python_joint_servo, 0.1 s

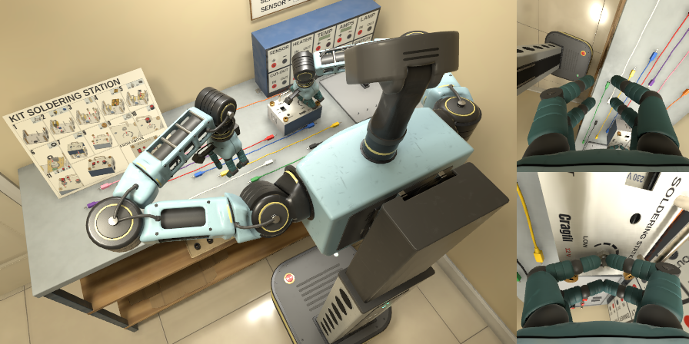R joints 86 30 -98 93 67 -89 51, 529 -148 73, 23 -27 -94, 95 29 15, 4, tips 19 -10 108, 19 11 110, -19 6 107, -19 -5 107. L joints 141 77 -121 143 -68 94 83, 295 239 221, 0 0 -100, 94 34 0, 21, tips 18 18 131, 19 -19 131, -19 -19 131, -19 19 131. Torso joints 668. Base. Camera -211 353 963, 51 -20 -84, -43 -90 -5
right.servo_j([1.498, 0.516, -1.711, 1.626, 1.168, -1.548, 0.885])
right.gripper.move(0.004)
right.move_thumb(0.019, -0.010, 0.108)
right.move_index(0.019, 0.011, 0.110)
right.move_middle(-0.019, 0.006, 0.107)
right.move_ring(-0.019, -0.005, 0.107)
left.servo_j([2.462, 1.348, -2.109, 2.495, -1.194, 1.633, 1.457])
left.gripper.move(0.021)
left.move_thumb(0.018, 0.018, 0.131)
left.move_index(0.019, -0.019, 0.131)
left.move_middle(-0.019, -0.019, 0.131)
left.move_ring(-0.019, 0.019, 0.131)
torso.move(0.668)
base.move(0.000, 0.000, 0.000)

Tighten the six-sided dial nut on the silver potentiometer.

right.servo_j([1.448, 0.377, -1.642, 1.379, 1.283, -1.742, 1.308])
right.gripper.move(0.000)
right.move_thumb(0.019, -0.004, 0.104)
right.move_index(0.019, -0.002, 0.100)
right.move_middle(-0.019, -0.002, 0.101)
right.move_ring(-0.019, 0.003, 0.101)
left.servo_j([2.461, 1.345, -2.109, 2.492, -1.193, 1.632, 1.456])
left.move_middle(-0.019, -0.018, 0.131)
